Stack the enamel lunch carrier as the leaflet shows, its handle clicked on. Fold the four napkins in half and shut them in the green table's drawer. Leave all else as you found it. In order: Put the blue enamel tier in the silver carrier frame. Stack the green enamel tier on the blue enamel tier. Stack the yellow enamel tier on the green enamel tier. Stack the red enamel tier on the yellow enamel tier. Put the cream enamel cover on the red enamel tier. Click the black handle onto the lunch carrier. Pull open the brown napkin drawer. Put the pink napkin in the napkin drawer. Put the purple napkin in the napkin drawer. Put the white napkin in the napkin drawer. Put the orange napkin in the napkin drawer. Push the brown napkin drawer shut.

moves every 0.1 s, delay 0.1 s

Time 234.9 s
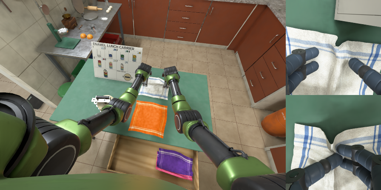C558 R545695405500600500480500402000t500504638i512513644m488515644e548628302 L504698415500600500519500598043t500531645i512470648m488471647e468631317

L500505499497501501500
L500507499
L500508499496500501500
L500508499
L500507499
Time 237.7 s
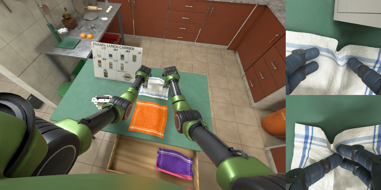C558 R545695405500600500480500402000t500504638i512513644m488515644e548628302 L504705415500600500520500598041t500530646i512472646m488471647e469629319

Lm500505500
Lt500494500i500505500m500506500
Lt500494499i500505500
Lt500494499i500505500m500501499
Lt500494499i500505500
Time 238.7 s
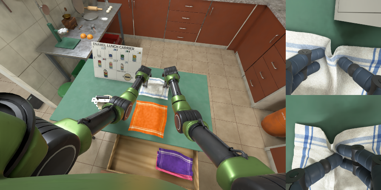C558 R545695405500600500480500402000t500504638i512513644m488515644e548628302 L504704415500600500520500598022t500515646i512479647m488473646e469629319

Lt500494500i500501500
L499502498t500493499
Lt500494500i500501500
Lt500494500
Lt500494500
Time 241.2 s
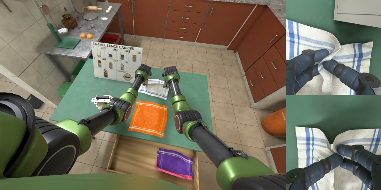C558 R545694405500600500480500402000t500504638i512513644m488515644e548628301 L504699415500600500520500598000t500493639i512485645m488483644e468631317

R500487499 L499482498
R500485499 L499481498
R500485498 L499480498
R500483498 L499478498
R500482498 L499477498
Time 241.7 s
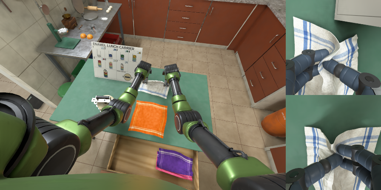C558 R545689405500600500480500402000t500504638i512513644m488515644e548629301 L503692414500600500520500598000t500493639i512485645m488483644e468632316

R500481499 L499476498
R500481499 L499476498
R500480499 L499477498
R500479499 L499477498
R500479499 L499477498
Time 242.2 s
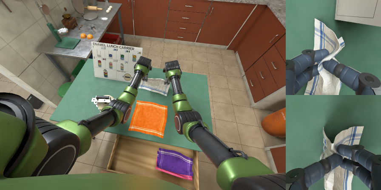C558 R545681405500600500480500402000t500504638i512513644m488515644e548629301 L503683414500600500520500598000t500493639i512485645m488483644e468632316

R500479499 L499476498
R500480499 L499478498
R500482499 L499480498
R500486499 L499485498
R500490499 L499489498
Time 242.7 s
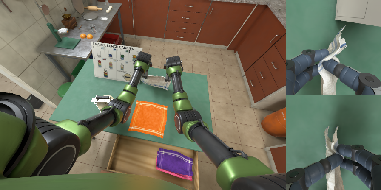C558 R545674405500600500480500402000t500504638i512513644m488515644e548628302 L503674414500600500520500598000t500493639i512485645m488483644e468632316

hold
hold
hold
hold
hold
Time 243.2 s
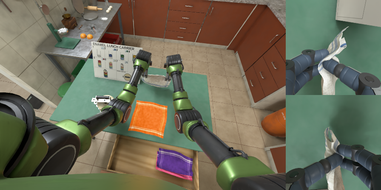C558 R545672405500600500480500402000t500504638i512513644m488515644e548628302 L503672413500600500520500598000t500493639i512485645m488483644e468631316

hold
hold
hold
hold
hold
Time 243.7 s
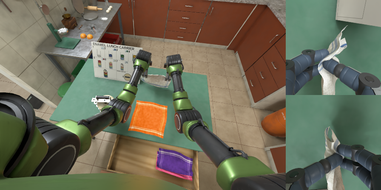C558 R545672405500600500480500402000t500504638i512513644m488515644e548628302 L503672413500600500520500598000t500493639i512485645m488483644e468631316

hold
hold
hold
R500499498
R500498497 L500498497
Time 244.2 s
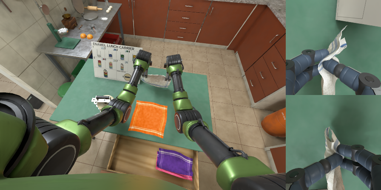C558 R545672405500600500480500402000t500504638i512513644m488515644e548628302 L503672413500600500520500598000t500493639i512485645m488483644e468631316

R500497494 L500497495
R500495492 L499496492
R500494488 L499494488
R500492484 L498492483
R499490479 L498490479
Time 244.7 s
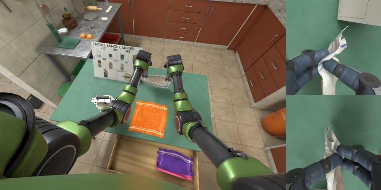C558 R545671402500600500480500402000t500504638i512513644m488515645e548630299 L502671411500600500520500598000t500493639i512485645m488483644e467633314

R499489475 L497489475
R498490470 L496489471
R497491467 L496490468
R496492464 L495492463
R496494461 L495494460
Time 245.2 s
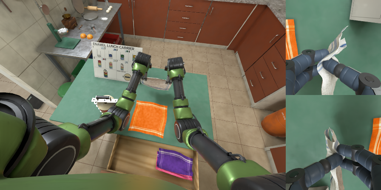C558 R544667392500600500480500402000t500504638i512513644m488515645e549637290 L501667400501600500520499598000t500494639i512485645m488483644e465639306

R495496457 L494496457
R495498454 L494498455
R494499453 L494499454
R494499453 L493499453
R494499453 L493499453
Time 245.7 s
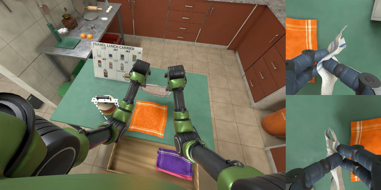C558 R542666374500600500480500402000t500504638i512513644m488515645e549645276 L499666383500600501520499598000t500494639i512485645m488483644e461646292

R493499453 L493500452
R493500452 L493500453
R493500452 L493500452
R492501452 L492500453
R492501453 L491501453
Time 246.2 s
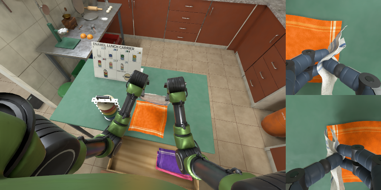C558 R539666355500600501480500402000t500504638i512513644m488515645e550650260 L496666363500600501520499598000t500494639i512485645m488483644e455651277

R491501453 L491501453
R491501453 L491501453
R491501453 L491501453
R491502453 L490502453
R491502454 L491502454
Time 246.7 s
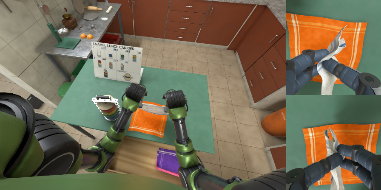C558 R535666336500600500480500402000t500504638i512513644m488515645e553653244 L492666344500600501520499598000t500494639i512485645m488483644e446653262

R491502455 L491503455
R492503456 L491503457
R492504458 L491504458
R492505459 L491505459
R492505461 L492506460
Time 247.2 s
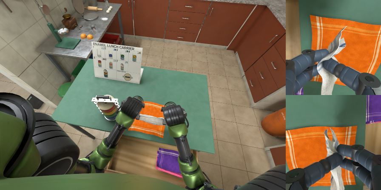C558 R535673316500600500480500402000t500504638i512513644m488515645e561657227 L491673325500600500520499598000t500494639i512485645m488483644e437656247

R493506462 L492506462
R493507463 L493506463
R493507465 L493507466
R494507467 L493507467
R494507470 L494508471
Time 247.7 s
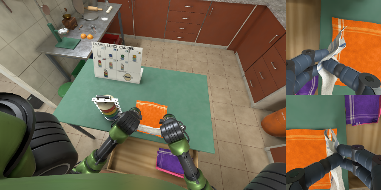C557 R531676301500600500480500402000t500504638i512513644m488515645e571654216 L488676310500600500520500598000t500494639i512485645m488483644e423652239

R495508474 L495507474
R496507478 L496507478
R497506482 L496506481
R498505486 L497505486
R498504490 L498504490
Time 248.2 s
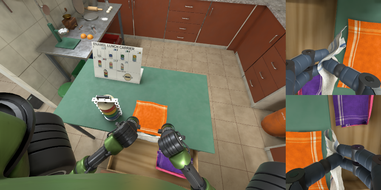C557 R530678291500600500480500402000t500504638i512513644m488515645e579651212 L486679300500600500520500598000t500494639i512485645m488483644e413648239

R499503493 L498503494
L499502496
hold
R500500499
hold
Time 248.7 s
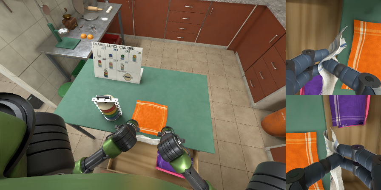C557 R529680289500600500480500402000t500504638i512513644m488515645e581651211 L486680298500600500520500598000t500494639i512485645m488483644e411647239

hold
R500500500
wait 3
R500500501 L500500500
hold
hold
L500500500
hold
hold
B498504500
B492515501
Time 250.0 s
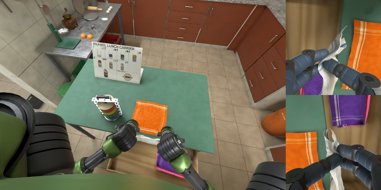C557 R529680289500600500480500402000t500504638i512513644m488515645e580651211 L486680298500600500520500598000t500494639i512485645m488483644e410647238

R500500499 B484528502
B478538503
B478538503
B483530503
hold
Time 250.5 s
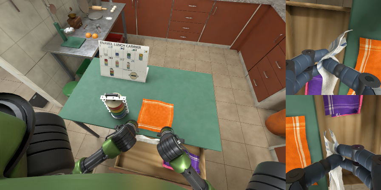C558 R524678284500600500481500402000t500504638i512513644m488515645e576649207 L480678293501600500519500598000t500494639i512485645m488483644e406645232

hold
hold
hold
hold
hold
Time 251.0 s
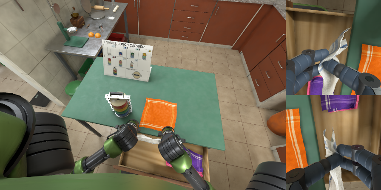C558 R532680283499600500480499402000t500504638i512513644m488515645e582651205 L488680292500600500520500598000t500494639i512485645m488483644e412648232

hold
hold
hold
hold
hold
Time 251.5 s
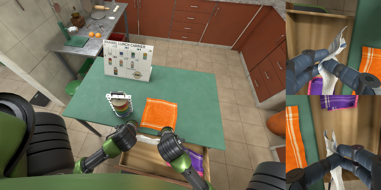C558 R529677283500600500479500402000t500504638i512513644m488515645e581648205 L486677292500600500521500598000t500494639i512485645m488483644e411644233

hold
hold
hold
hold
hold
